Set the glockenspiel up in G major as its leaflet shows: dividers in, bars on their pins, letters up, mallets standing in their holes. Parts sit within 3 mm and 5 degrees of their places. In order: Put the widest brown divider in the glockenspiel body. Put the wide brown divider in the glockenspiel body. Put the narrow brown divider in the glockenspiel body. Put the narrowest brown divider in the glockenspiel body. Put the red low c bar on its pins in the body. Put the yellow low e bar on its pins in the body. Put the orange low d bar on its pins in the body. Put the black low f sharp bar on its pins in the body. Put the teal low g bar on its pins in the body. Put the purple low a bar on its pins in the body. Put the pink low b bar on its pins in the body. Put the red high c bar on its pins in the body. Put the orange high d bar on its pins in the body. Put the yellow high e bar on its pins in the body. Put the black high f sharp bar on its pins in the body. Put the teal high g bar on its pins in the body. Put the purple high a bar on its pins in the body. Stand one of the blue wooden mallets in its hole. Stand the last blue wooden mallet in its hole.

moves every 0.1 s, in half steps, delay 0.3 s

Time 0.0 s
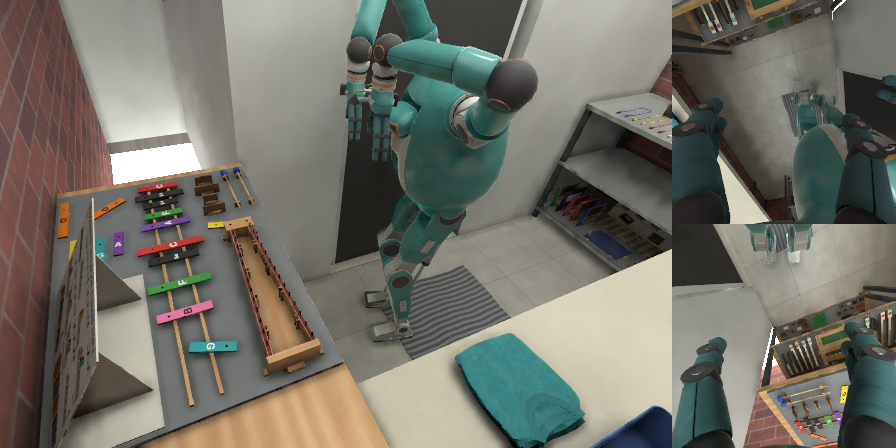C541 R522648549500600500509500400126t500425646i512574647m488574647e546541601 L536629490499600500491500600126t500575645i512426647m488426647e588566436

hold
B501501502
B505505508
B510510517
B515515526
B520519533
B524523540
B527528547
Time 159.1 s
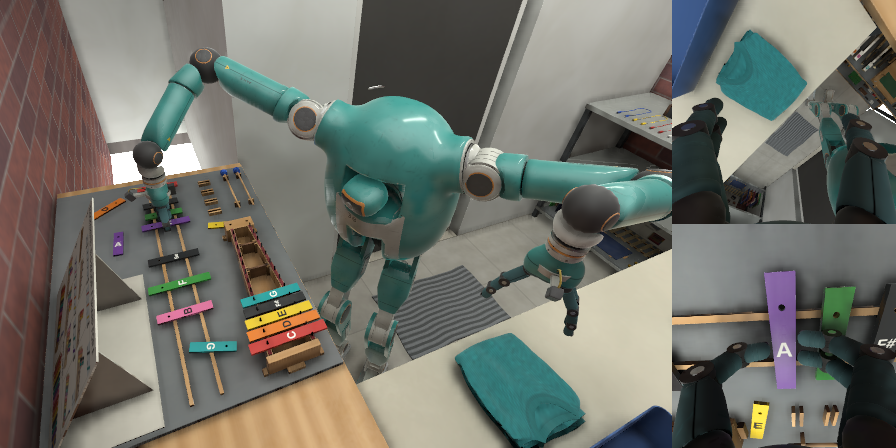C541 R387702475500600500458500591027t500478630i512521631m488521631e418602530 L599641363500600499412500547126t500575645i512426647m488426647e660601402

Rt500505500
Ri500495500m500495500
Rt500503500i500494500m500495500
Rt500500499i500498499m500498499
Rt500502498i500497498m500497498
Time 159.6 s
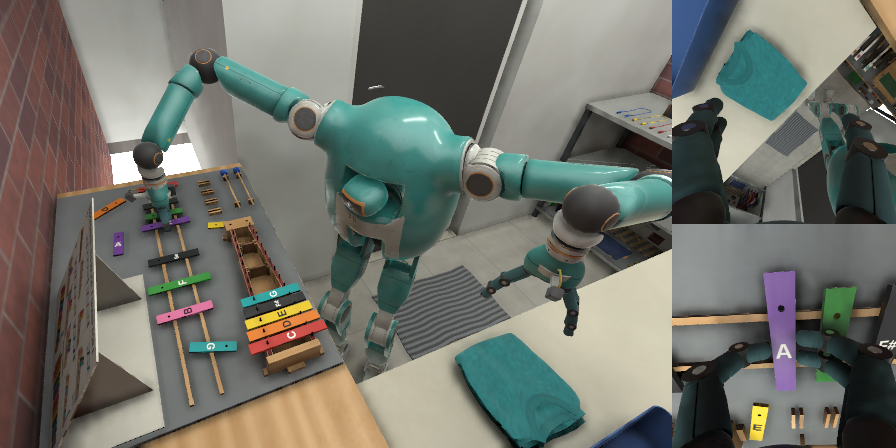C541 R387702475500600500458500591021t500480630i512518631m488518631e418602529 L599641363500600499412500547126t500575645i512426647m488426647e660601402

Rt500502497m500498498
R501500498t500504498i500497499m500497499
R501494498t500505498
R500486500i500496499m500496499
R500474500t500506497
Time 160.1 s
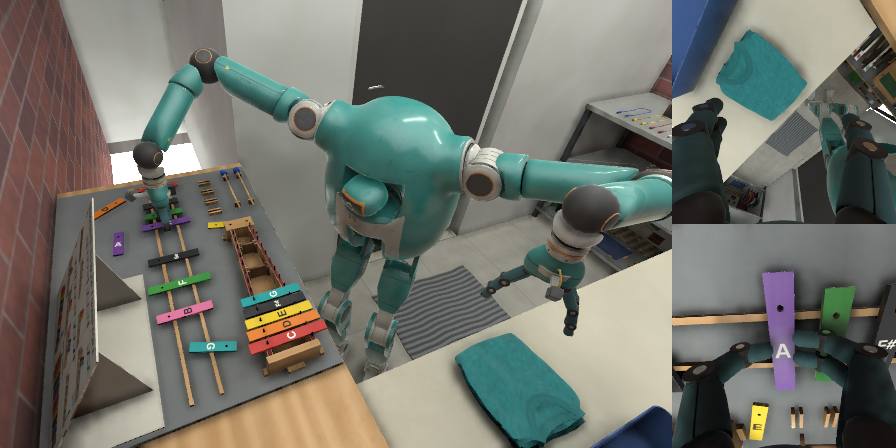C541 R387702475500600500458500591019t500480630i512516631m488516630e418602530 L599641363500600499412500547126t500575645i512426647m488426647e660601402

R500456500i500494498m500495498
R501438498
R512430492t500507496i500494497m500494497
R527432481e514480514
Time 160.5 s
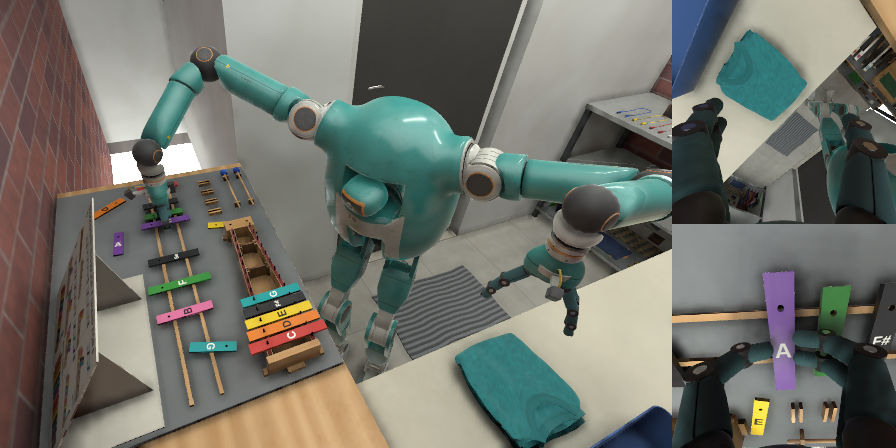C541 R387699475500600500458500591019t500481630i512517631m488517631e419600530 L599641363500600499412500547126t500575645i512426647m488426647e660601402

R547452464t500508496i500493496m500493497
R564474450
R579492441t500509495i500492496m500492496
R583496437
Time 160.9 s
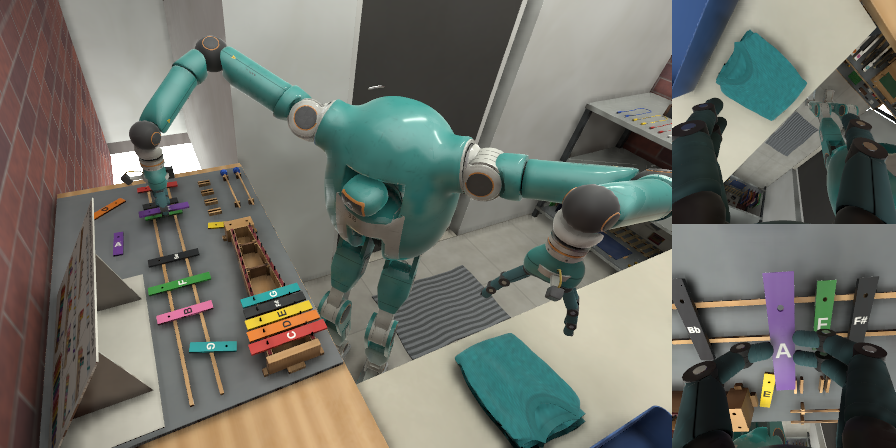C541 R390685473500600500458500591019t500481630i512516631m488516631e422594533 L599641363500600499412500547126t500575645i512426647m488426647e660601402

R584498435500500500500
R586500434
R586500434
R584500432
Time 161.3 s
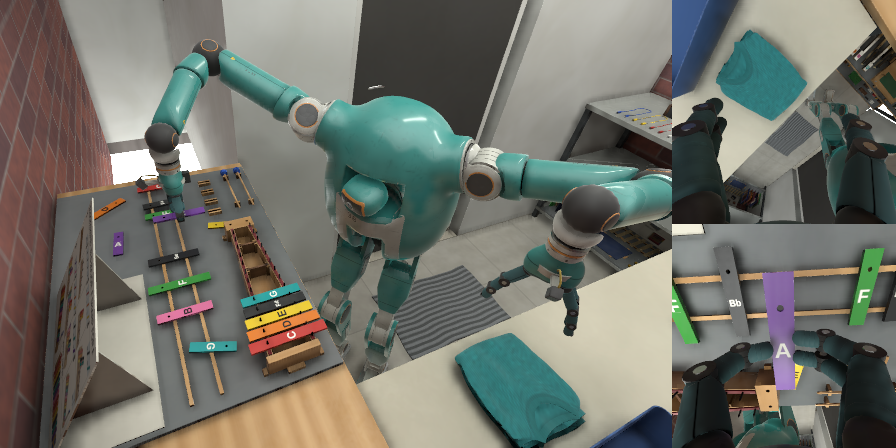C541 R406682460500600500458500591019t500481630i512516631m488516631e419598530 L599641363500600499412500547126t500575645i512426647m488426647e660600402

R584500432e474546425
R584500435498500499500e481546418
R584500435e487550407
R586500434e495550398
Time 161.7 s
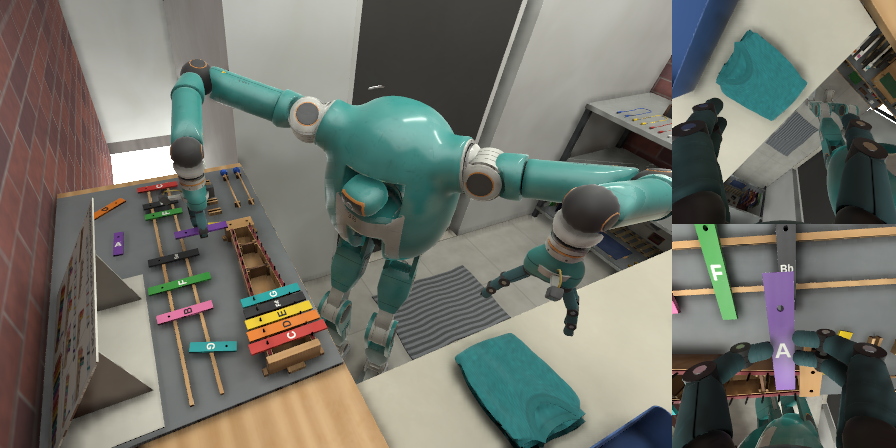C541 R425681446500600500458500591019t500481630i512516631m488516631e413609518 L599641363500600499412500547126t500575645i512426647m488426647e660600402

R586502434e504544393
R586504434e513538393
R581510435
R579510438
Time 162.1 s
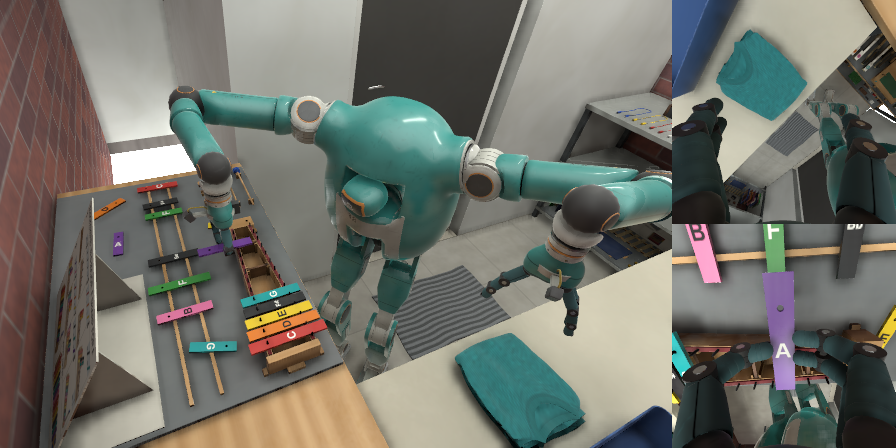C541 R444682431500600500458500591019t500481630i512516631m488516631e410619498 L599641363500600499412500547126t500575645i512426647m488426647e660601402

R564508450
R549508461
R533506473
R521504484498500499500
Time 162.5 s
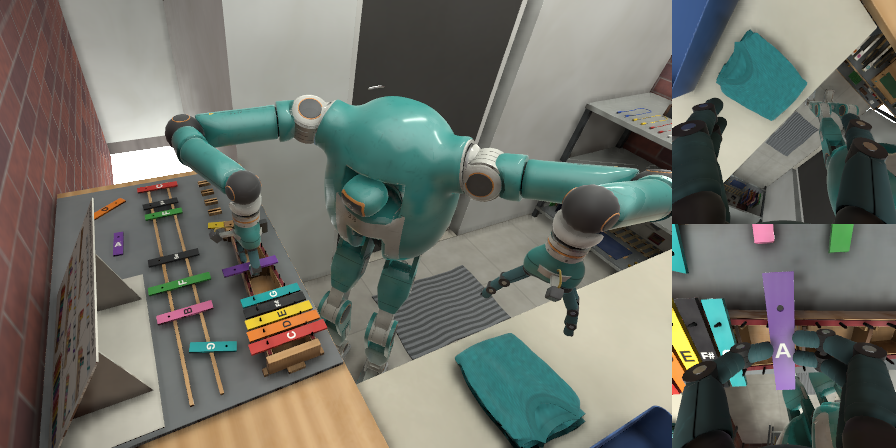C541 R462683417500600500458500591019t500481630i512516631m488516631e414627474 L599641363500600499412500547126t500575645i512426647m488426647e660601402

R512502492
R507502495
hold
hold
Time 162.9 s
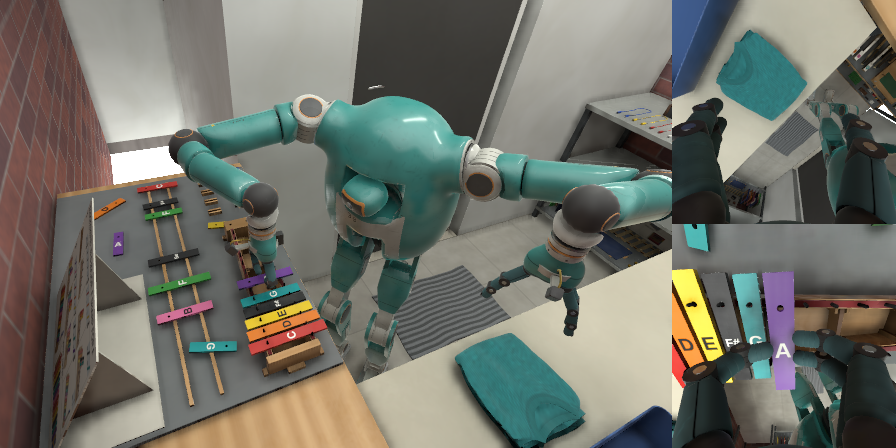C541 R471685410500600500458500591019t500481630i512516631m488516631e419630464 L599641363500600499412500547126t500575645i512426647m488426647e660601402

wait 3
R497506500
R496512502
R497516503
R499518502
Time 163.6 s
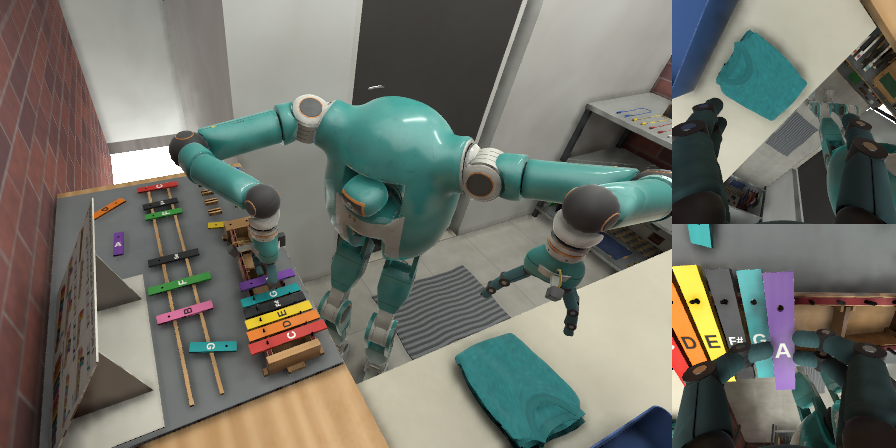C541 R471685410501600500458500591019t500481630i512516631m488516631e419631464 L599641363500600499412500547126t500575645i512426647m488426647e660601402

R500518500
R501516498500502500500t500507496i500494497m500494497
R501510498t500503499i500498499m500498499
Rt500499500i500501500m500501500
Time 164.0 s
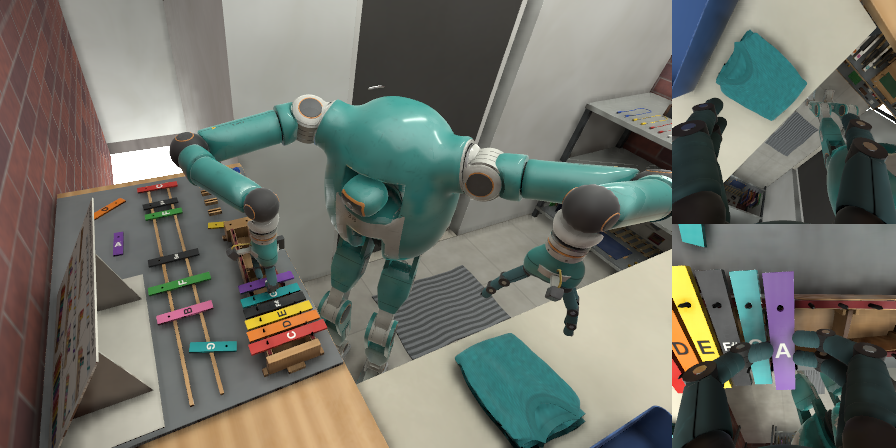C541 R471688410501600500458500591019t500481630i512516631m488516631e419632465 L599641363500600499412500547126t500575645i512426647m488426647e660601402

Rt500498500i500502500m500502500
Rt500496500i500504500m500504500
Ri500505500m500505500
Rt500498500
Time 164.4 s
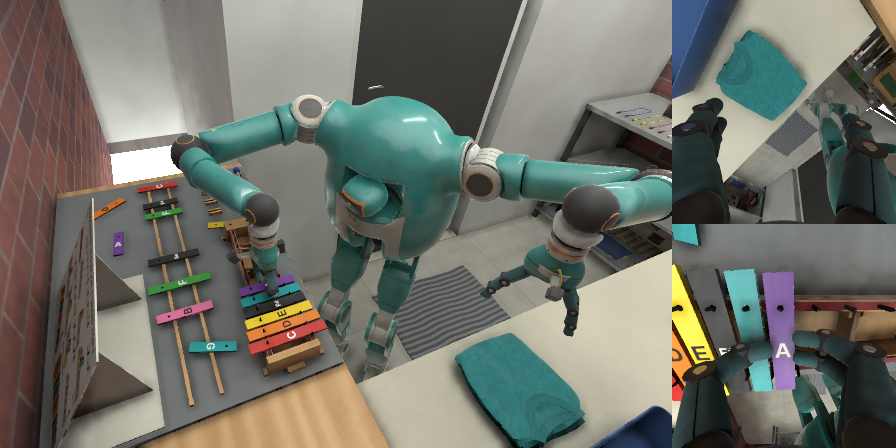C541 R471691410501600500459500591019t500480630i512516631m488516631e419634464 L599641363500600499412500547126t500575645i512426647m488426647e660601402

hold
R500498500
R500490500t500501500
R497480500
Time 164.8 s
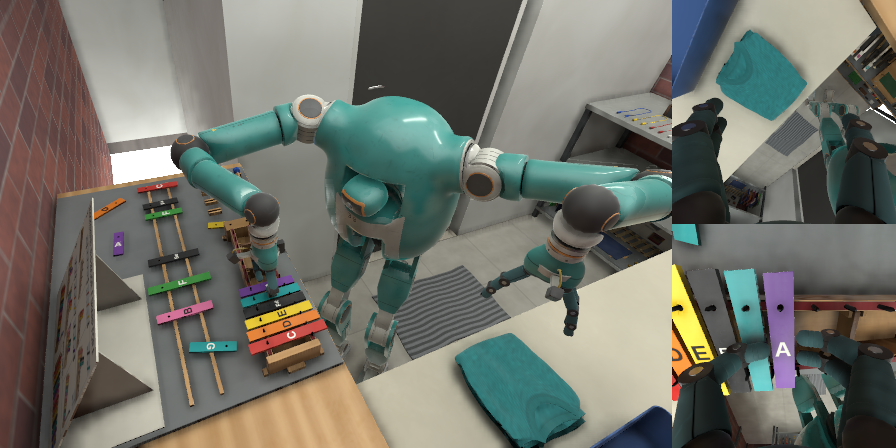C541 R471691410501600500459500591027t500477630i512521631m488521631e419633464 L599641363500600499412500547126t500575645i512426647m488426647e660601402

R490468499
R480460496
R461472488
R439490482
